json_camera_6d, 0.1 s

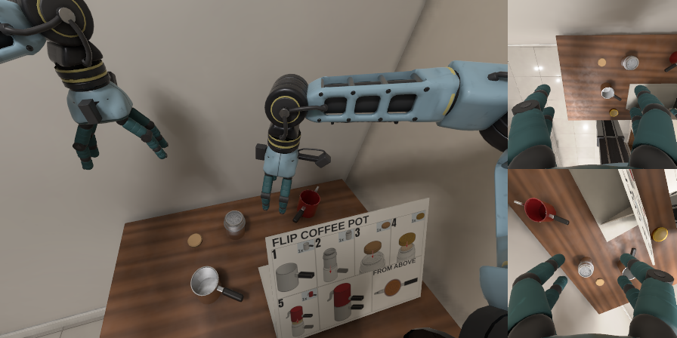R 57 51 482, 1 73 68, -26 66 -71, 76, tips 19 -46 132, 19 46 132, -19 46 132, -19 -46 132. L -251 -33 405, 0 73 69, 97 -16 17, 112, tips 19 66 131, 19 -66 131, -19 -66 131, -19 66 131. Base. Camera 663, 0 -73 -69
{"right": {"position": [0.057, 0.051, 0.482], "rotation": [0.966, 0.171, -0.193, -0.257, 0.658, -0.707], "gripper": 0.076, "thumb": [0.019, -0.046, 0.132], "index": [0.019, 0.046, 0.132], "middle": [-0.019, 0.046, 0.132], "ring": [-0.019, -0.046, 0.132]}, "left": {"position": [-0.251, -0.033, 0.405], "rotation": [-0.235, -0.668, 0.706, 0.972, -0.160, 0.171], "gripper": 0.112, "thumb": [0.019, 0.066, 0.131], "index": [0.019, -0.066, 0.131], "middle": [-0.019, -0.066, 0.131], "ring": [-0.019, 0.066, 0.131]}, "base": [0.000, 0.000, 0.000]}

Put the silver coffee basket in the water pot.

{"right": {"position": [0.019, 0.074, 0.528], "rotation": [0.966, 0.179, -0.184, -0.257, 0.663, -0.703], "gripper": 0.074, "thumb": [0.019, -0.046, 0.131], "index": [0.019, 0.045, 0.132], "middle": [-0.019, 0.045, 0.132], "ring": [-0.019, -0.045, 0.132]}, "left": {"position": [-0.250, -0.033, 0.405], "rotation": [-0.235, -0.669, 0.706, 0.972, -0.161, 0.171], "gripper": 0.112, "thumb": [0.019, 0.066, 0.131], "index": [0.019, -0.066, 0.131], "middle": [-0.019, -0.066, 0.131], "ring": [-0.019, 0.066, 0.131]}, "base": [0.000, 0.000, 0.000]}
